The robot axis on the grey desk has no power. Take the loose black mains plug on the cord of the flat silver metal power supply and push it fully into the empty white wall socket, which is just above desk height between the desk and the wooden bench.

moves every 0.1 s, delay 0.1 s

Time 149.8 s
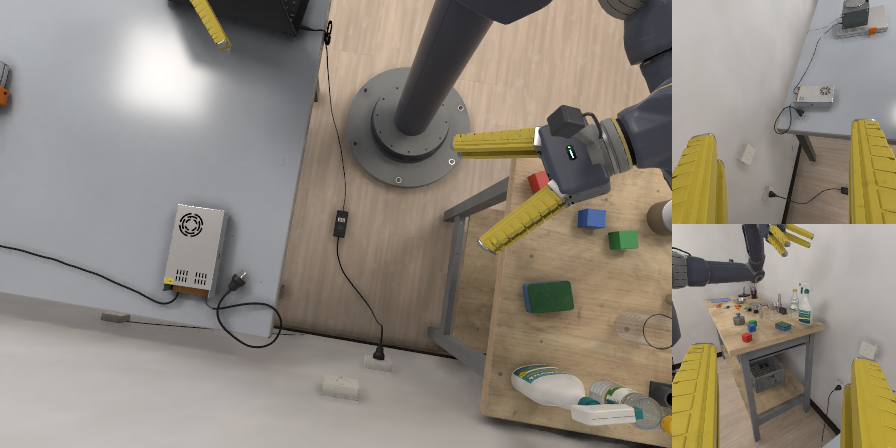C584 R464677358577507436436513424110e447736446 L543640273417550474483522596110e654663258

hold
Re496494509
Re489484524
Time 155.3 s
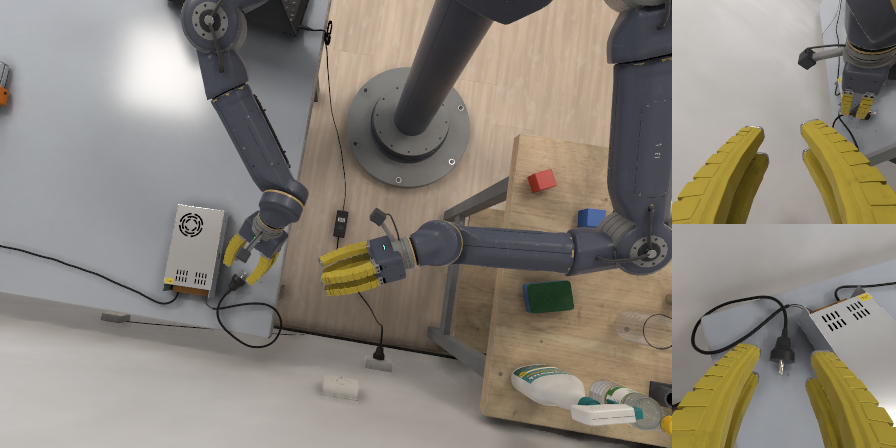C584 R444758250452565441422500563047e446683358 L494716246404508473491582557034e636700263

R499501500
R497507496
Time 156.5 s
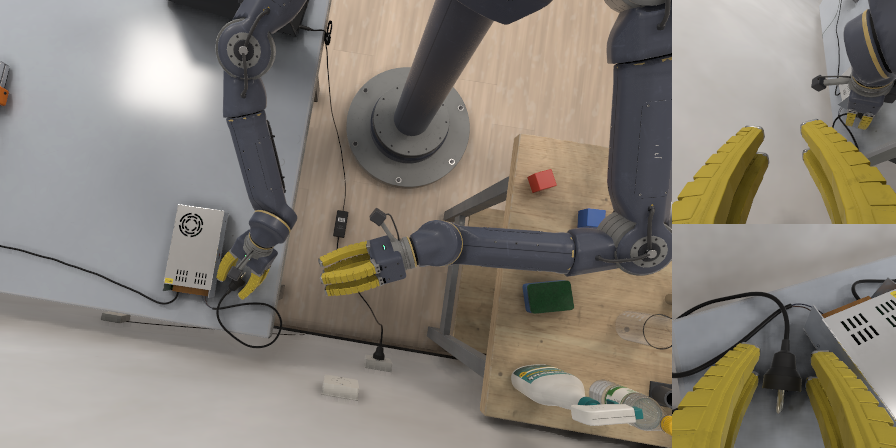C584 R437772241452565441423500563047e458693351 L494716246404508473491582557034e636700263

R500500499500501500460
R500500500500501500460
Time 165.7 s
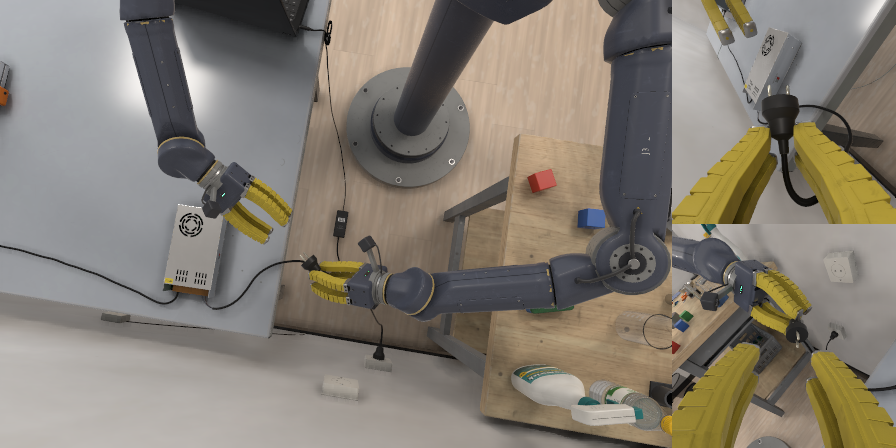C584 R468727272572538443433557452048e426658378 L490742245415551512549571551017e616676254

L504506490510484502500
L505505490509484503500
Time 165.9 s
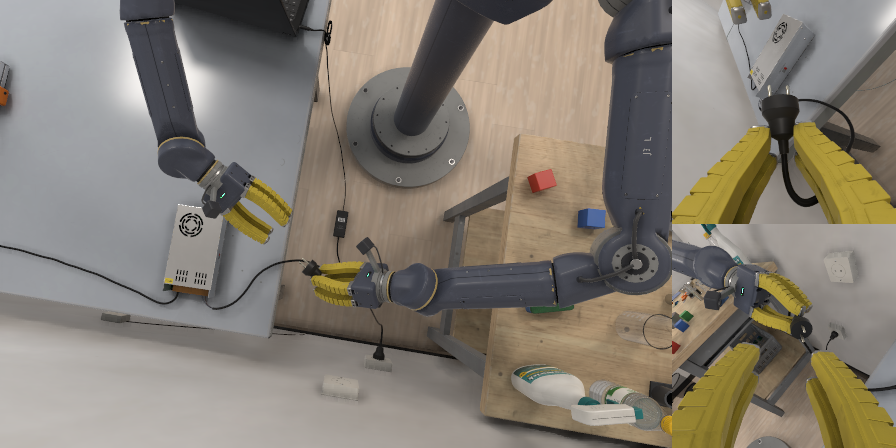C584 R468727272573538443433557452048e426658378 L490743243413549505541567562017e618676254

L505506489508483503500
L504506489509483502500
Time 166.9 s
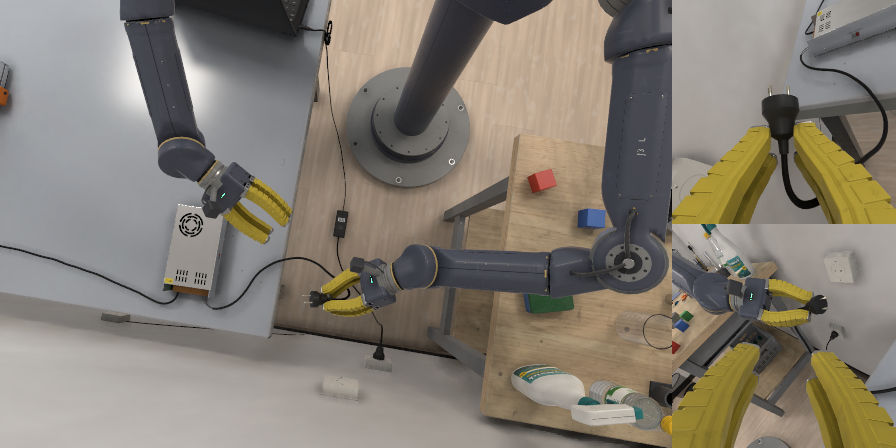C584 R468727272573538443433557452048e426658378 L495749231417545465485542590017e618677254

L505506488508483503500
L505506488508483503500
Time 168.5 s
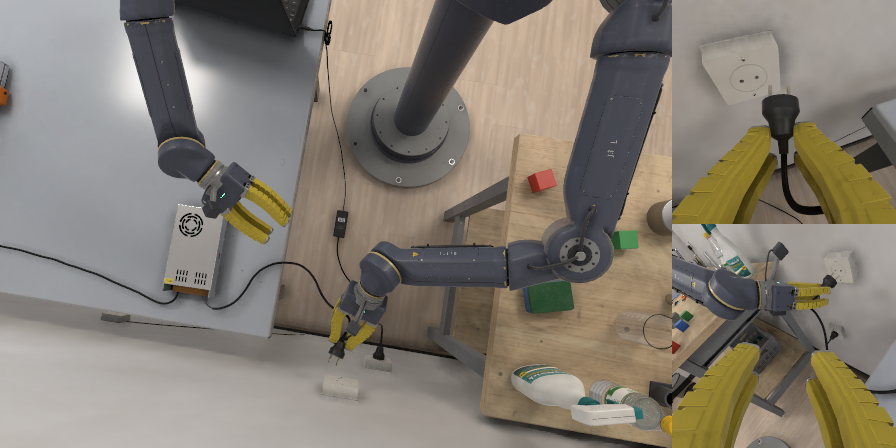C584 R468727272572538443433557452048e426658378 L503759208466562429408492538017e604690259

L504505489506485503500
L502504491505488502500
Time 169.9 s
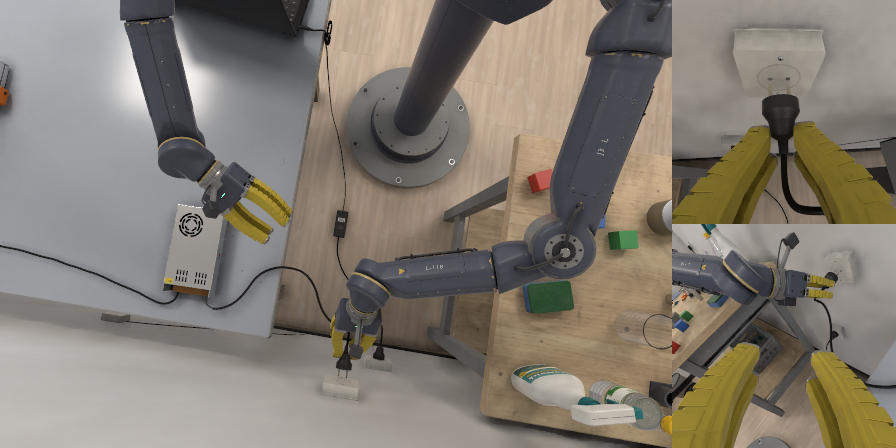C584 R468727272572538443433557452048e426658378 L505761202479571433402485515017e597691260

L499499496505500499500
L499499495503500499500
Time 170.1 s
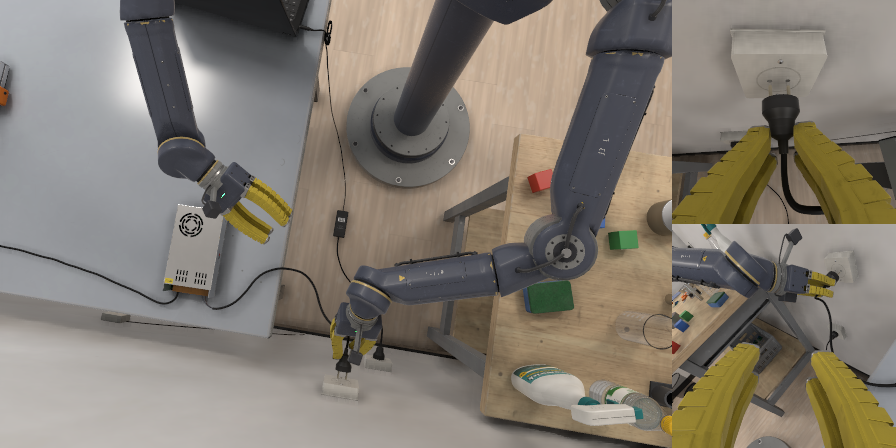C584 R468727272572538443433557452048e426658378 L505761201479575437402485515017e596689260

L500500495
L500500495
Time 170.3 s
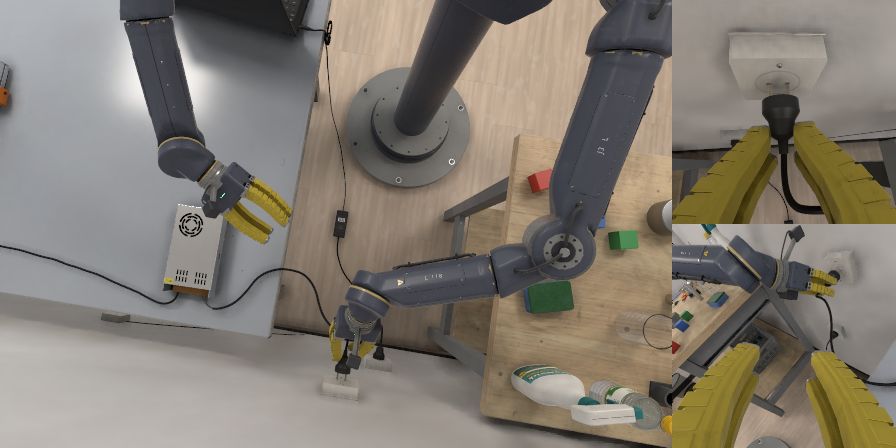C584 R468727272572538443433557452048e426658378 L505761200479576438402486515017e595688260

L500500495
L500500500
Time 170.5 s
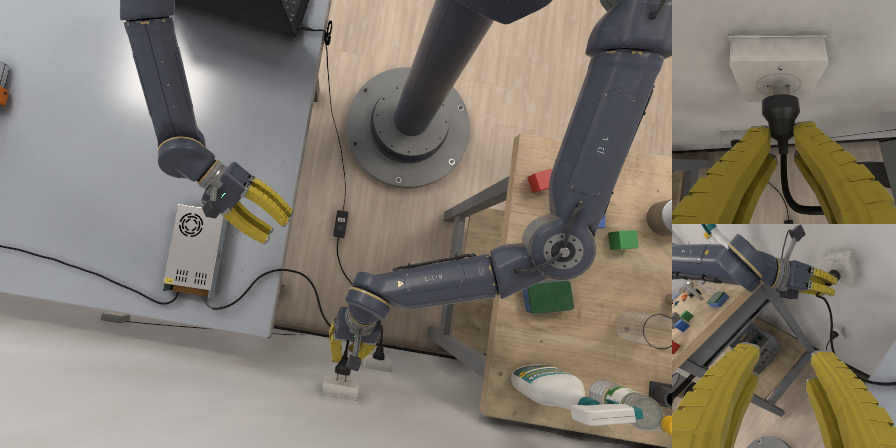C584 R468726272572538443433557452048e426658378 L505761200479576438402485515017e595688260

hold
hold
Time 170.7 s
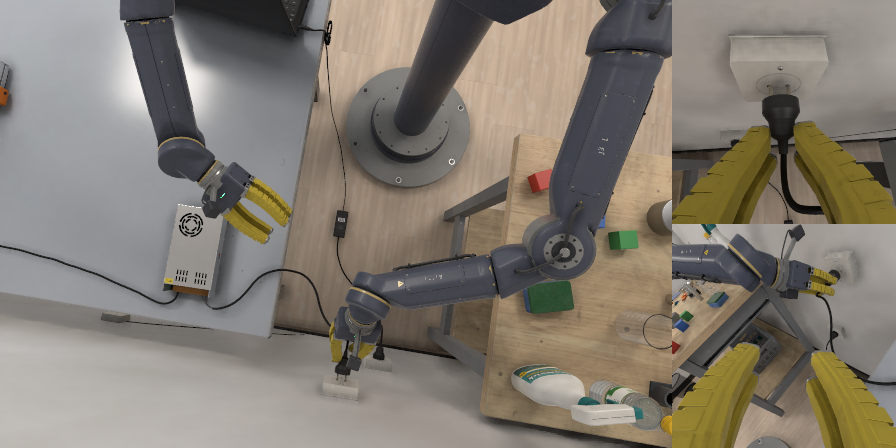C584 R468727271573538443433557452048e426658378 L505761200479576438402485515017e595688260

hold
hold
hold
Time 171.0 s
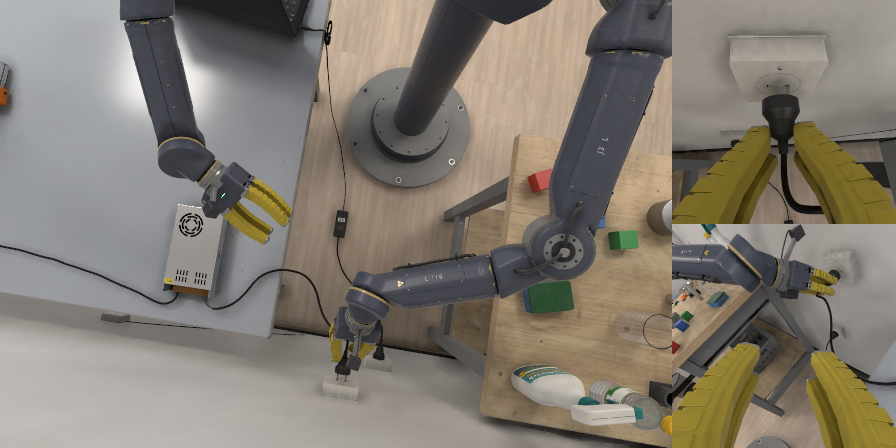C584 R468726272573538443433557452048e426658378 L505761200479576438402485515017e595688260

hold
L501501499
hold
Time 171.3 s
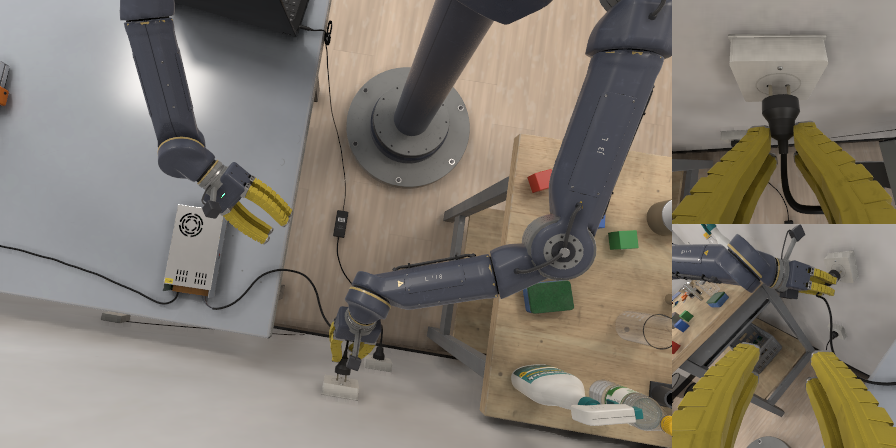C584 R468727272573538443433557452048e426658378 L505761200479576438402485515017e595688260

hold
L500501498
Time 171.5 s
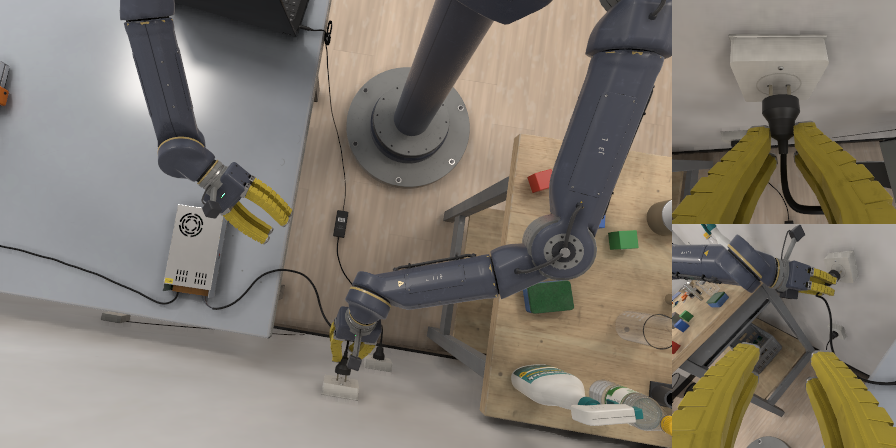C584 R468726272573538443433557452048e426658378 L505761200479576438402485515017e595688260

L500501496
L500500495
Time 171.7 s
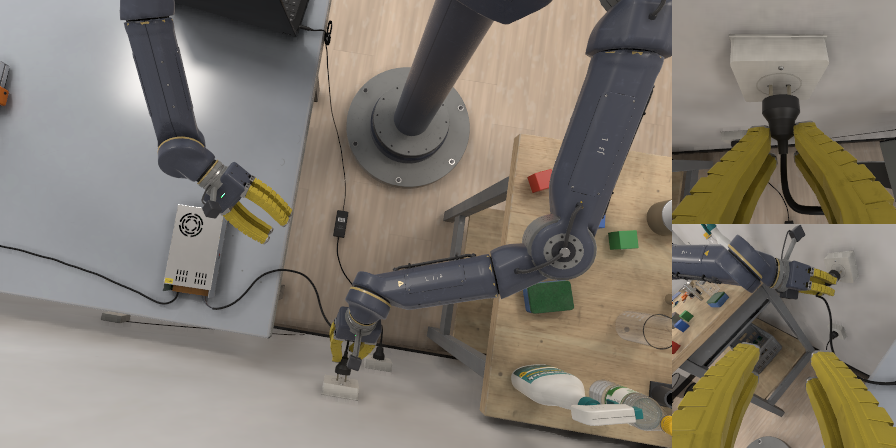C584 R468726272573538443433557452048e426658378 L505761200479576438402485515017e595688260

L500500494
L499500495500500500500
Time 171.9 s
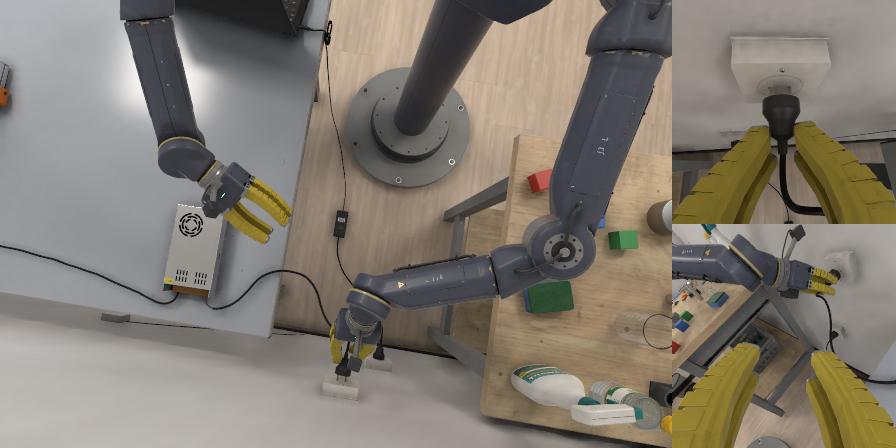C584 R468727272573538443433557452048e426658378 L505761199479576438402485515017e595688260

hold
hold
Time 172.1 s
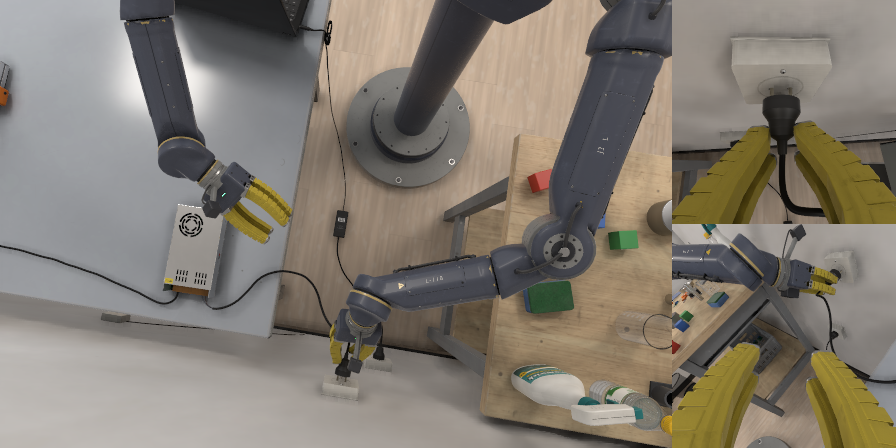C584 R468726272573538443433557452048e426658378 L505761199479576438402485515018e595688260

L498499494
L498499492
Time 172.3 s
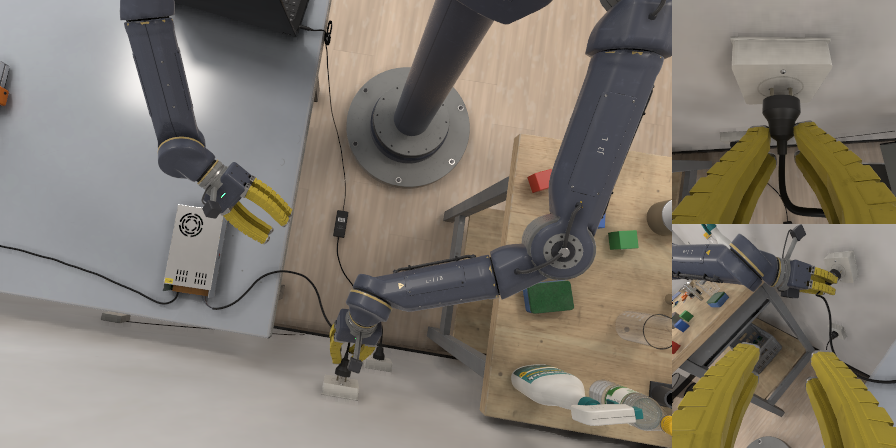C584 R468726272573538443433557452048e426658378 L505761199479576438402485515018e595688260

L497498491
L497499491
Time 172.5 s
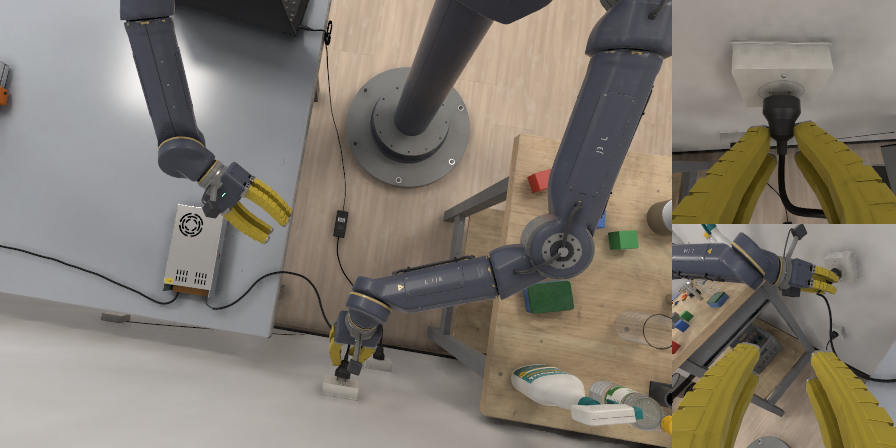C584 R468726272572538443433557452048e426658378 L505761197479576438402485515018e595688260

L497499491
L497499490
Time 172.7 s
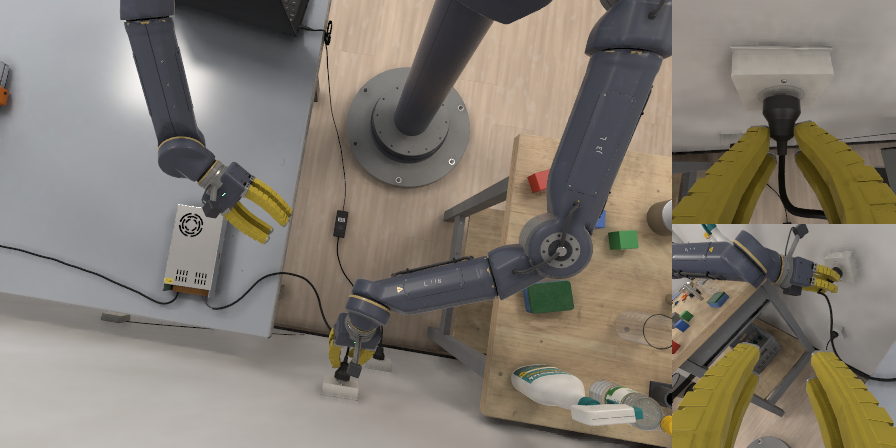C584 R468726272572538443433557452048e426658378 L505761197479576438402485514019e594688260

L497499489
L497499487
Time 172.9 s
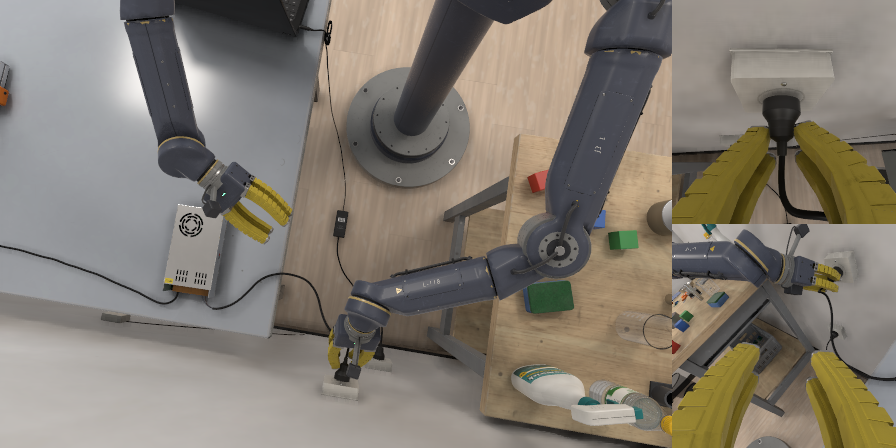C584 R468726272572538443433557452048e426658378 L504761196479576438402485514019e593688260

L497499487
L498499487
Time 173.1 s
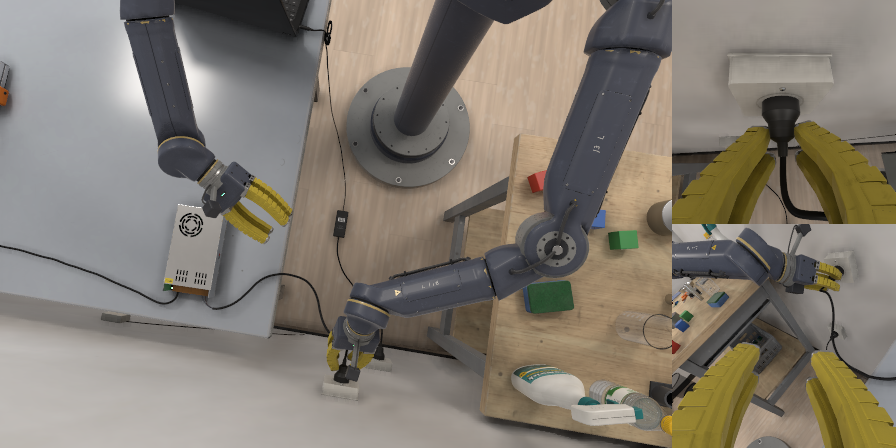C584 R468726272572538443433556452048e426658378 L504761195479576438402485514020e592689261

L499498487
hold
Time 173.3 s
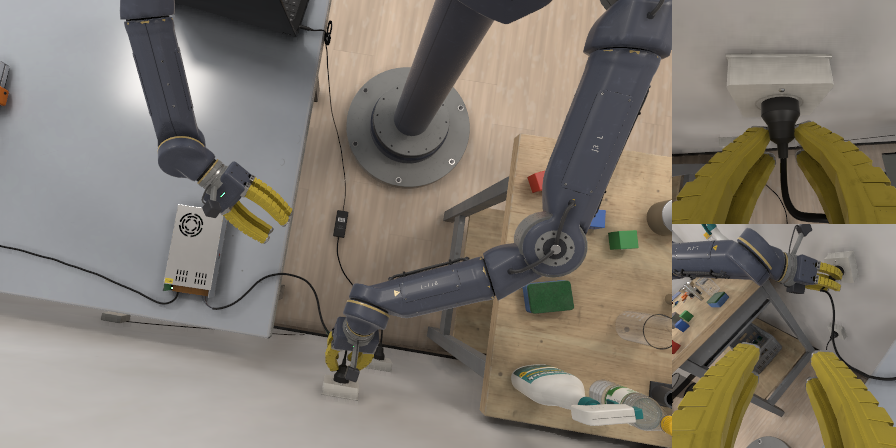C584 R468726272572538443433556452048e426658378 L504762195479576438402485514020e592689261

hold
L500497493
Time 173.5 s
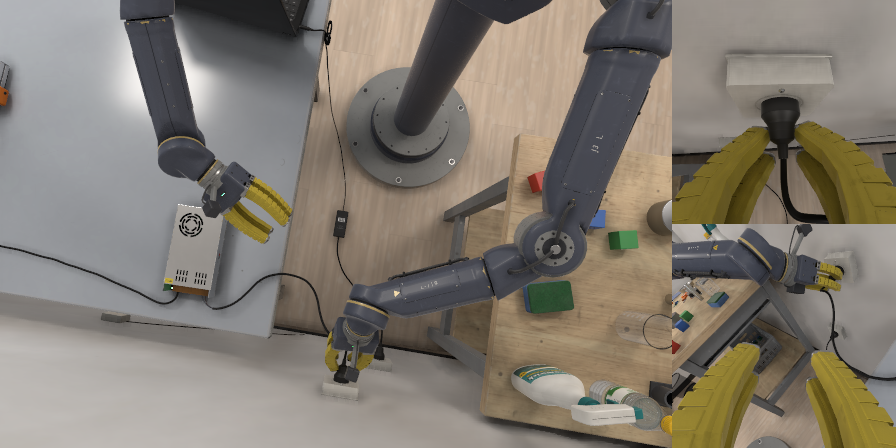C584 R468726272572538443433556452048e426658378 L504762195479576438402485514021e592689261

L502497498
L502498500
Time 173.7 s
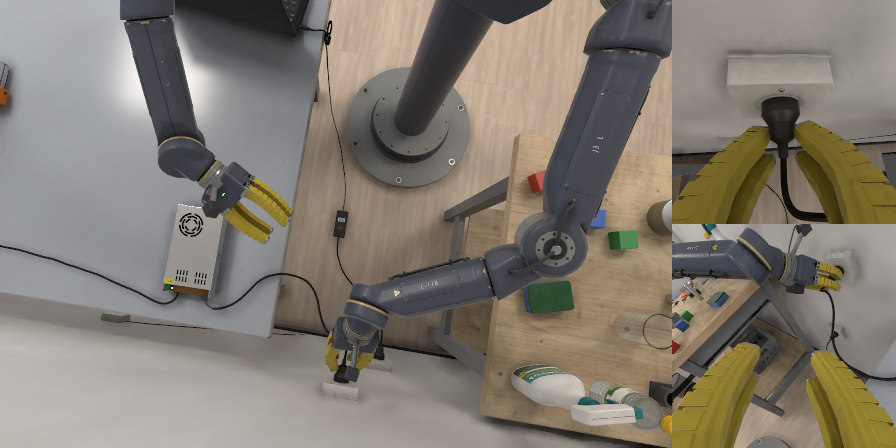C584 R468726272573538443433557452048e426658378 L504761195479576438402485514020e592689261

L502500501500501500521
hold
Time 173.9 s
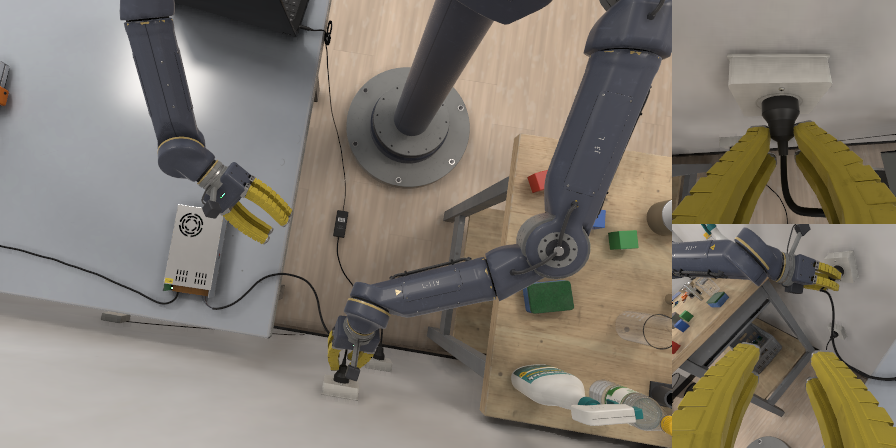C584 R468726272573538443433557452048e426658378 L504761195479576438402485515018e593688260

L501501500500500499500
hold
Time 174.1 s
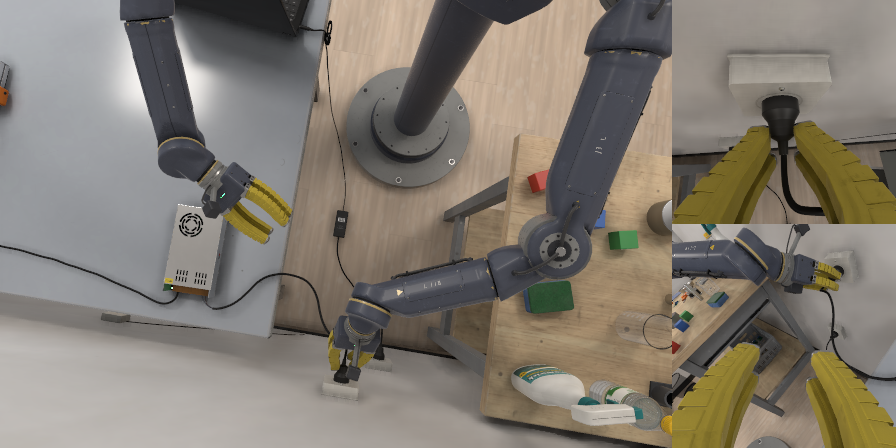C584 R468727272573538443433557452048e426658378 L504761195478576438402484515017e593688260

hold
hold
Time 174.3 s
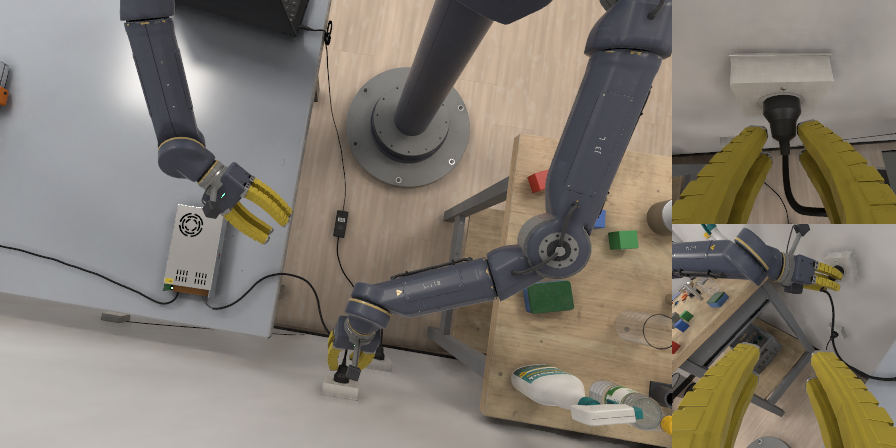C584 R468727271573538443433557452048e426658378 L504761195479576438402485515033e593688260

hold
L500500500
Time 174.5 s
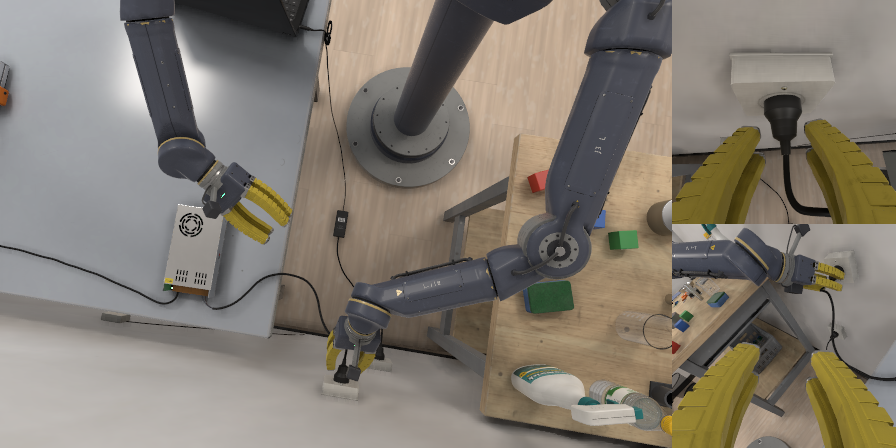C584 R468727271573538443433557452048e426658378 L504761195479576438402485515041e593688260

L500499501
L501495504
L503489509
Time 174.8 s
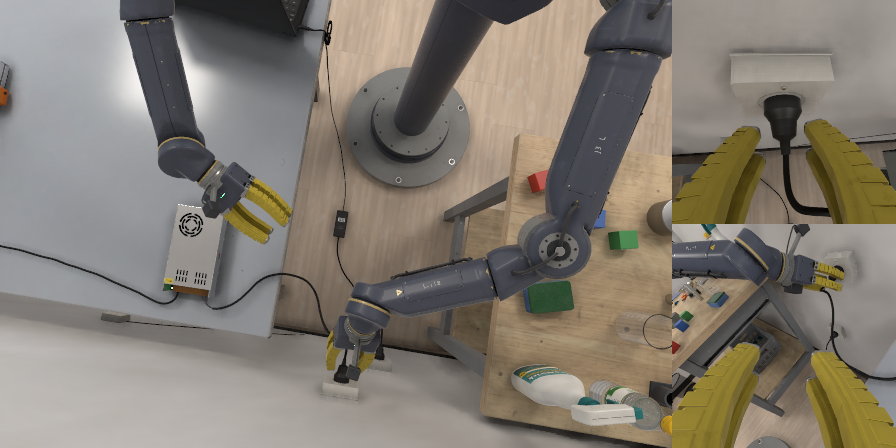C584 R468727272572538443433557452048e426658378 L504761195479576438402485515041e593688260

L505482514
L506475517500500500509
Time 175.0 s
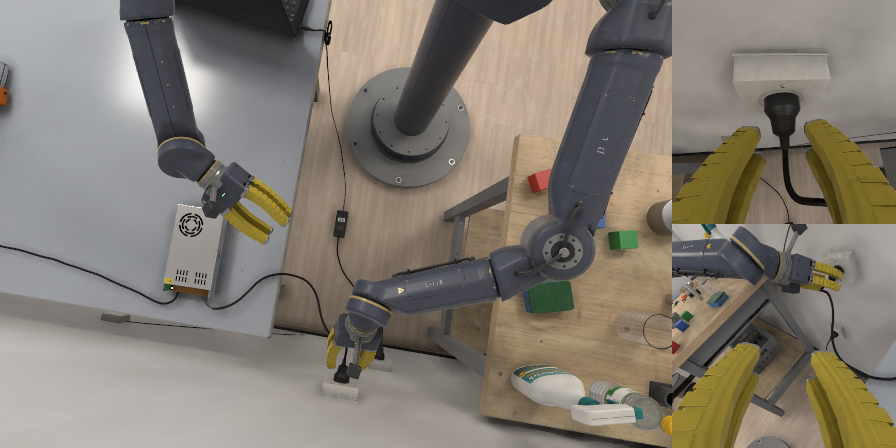C584 R468726272573538443433557452048e426658378 L505759197479576438402485515041e595687259

L507468517
L509463516500500500516
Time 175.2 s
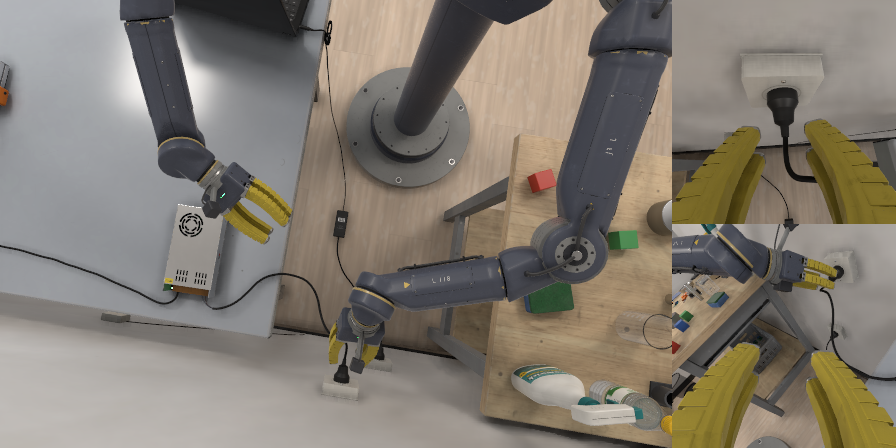C584 R468726272573538443433557452048e426658378 L506754201479576438402485515041e599685258

L508464515e515477493
L507468513501500500509
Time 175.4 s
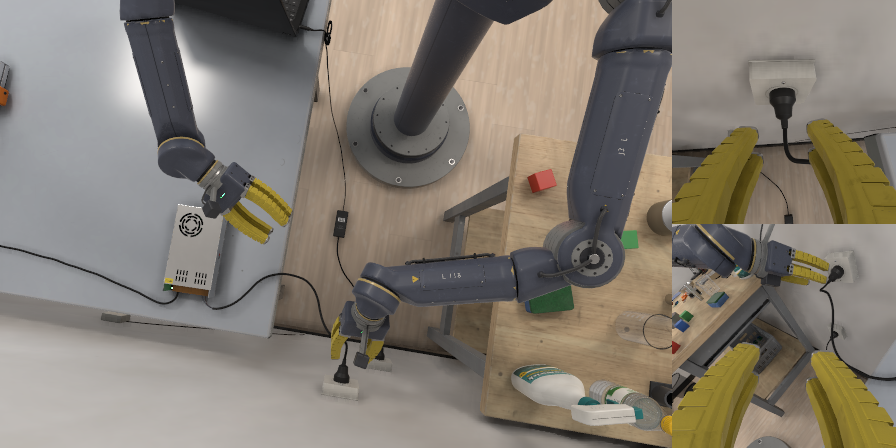C584 R468726272573538443433557452048e426658378 L508746205479575438402485515051e603681256

L505477509
L503485506
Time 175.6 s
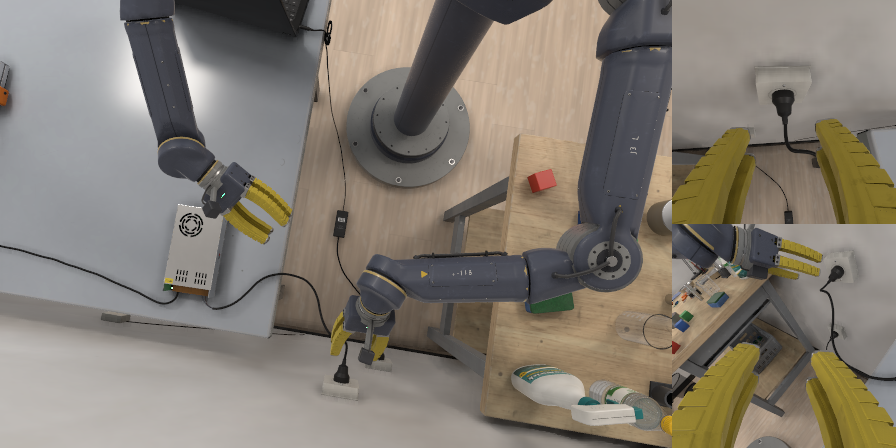C584 R468727272573538443433557452048e426658378 L510738208478575438402485515061e606676255

L501493503
L501497500
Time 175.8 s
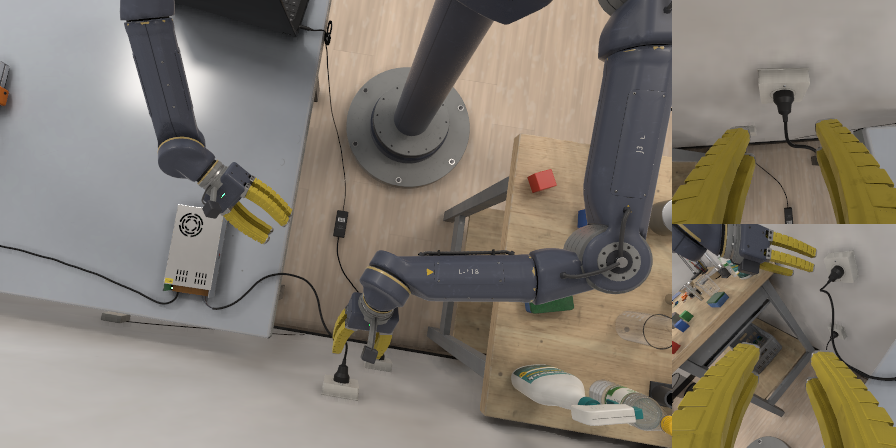C584 R468727272573538443433557452048e426658378 L510735209478576438402485516061e607674254

hold
hold
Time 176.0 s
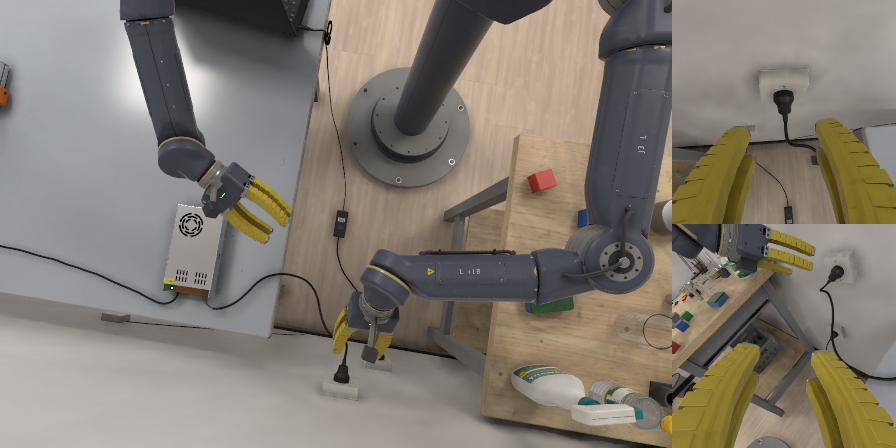C584 R468727272573538443433557452048e426658378 L510734209478576438402485515061e607674254

hold
hold
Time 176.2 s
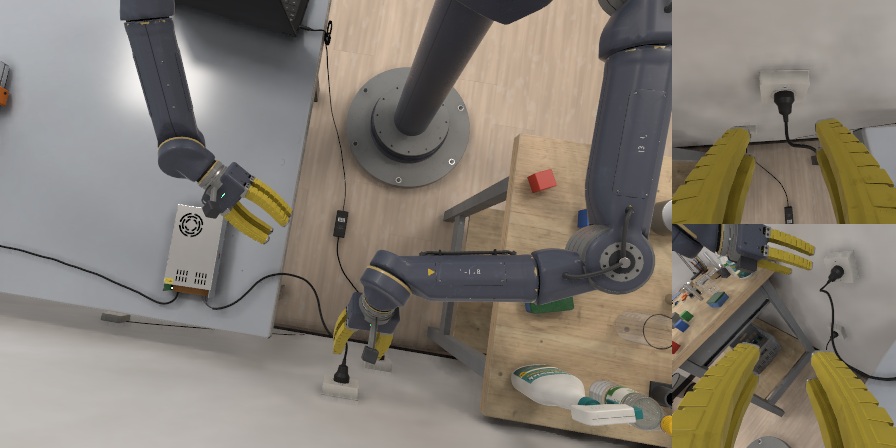C584 R468727272573538443433557452048e426658378 L511734209479576438402485515061e608674254

hold
hold
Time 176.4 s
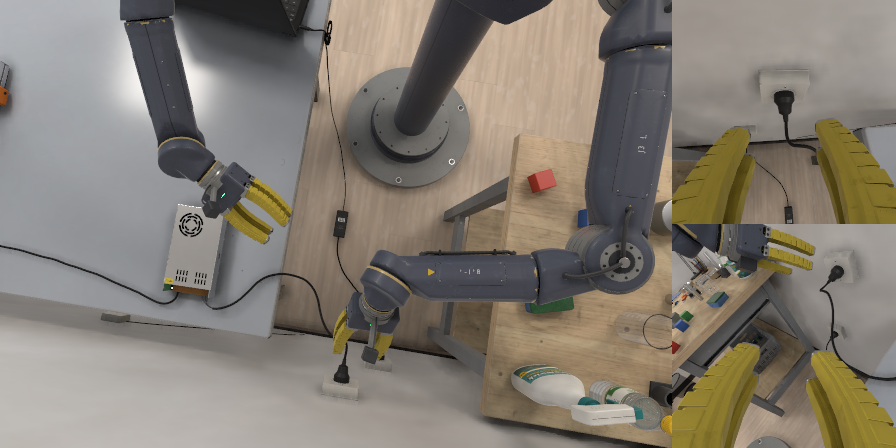C584 R468727272573538443433557452048e426658378 L510734209479576438402485515061e607674254

hold
hold
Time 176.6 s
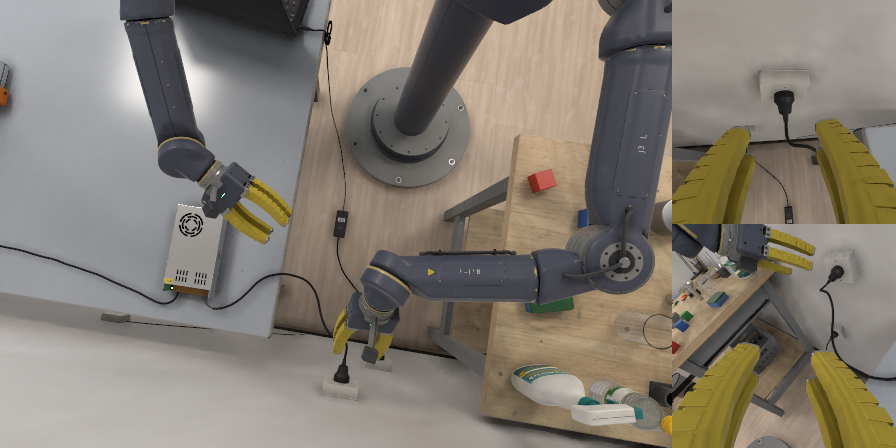C584 R468726272573538443433557452048e426658378 L510734209479576438402485515061e607674254

hold
hold
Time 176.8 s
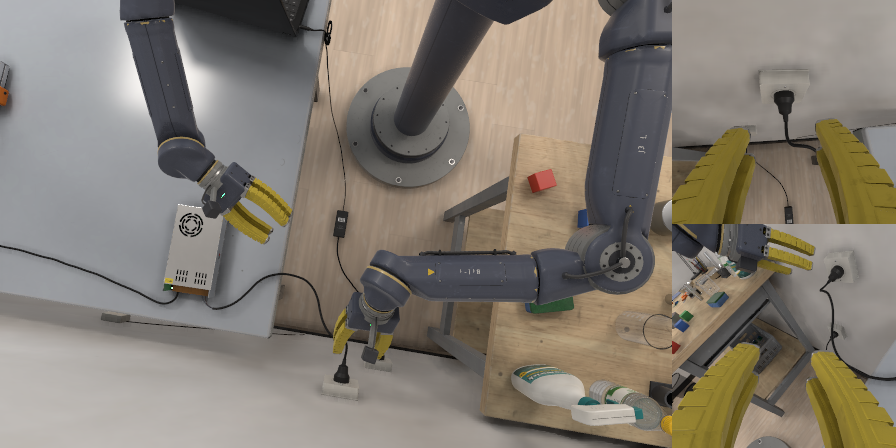C584 R468726272573538443433557452048e426658378 L510734209479576438402485515061e607674254

done
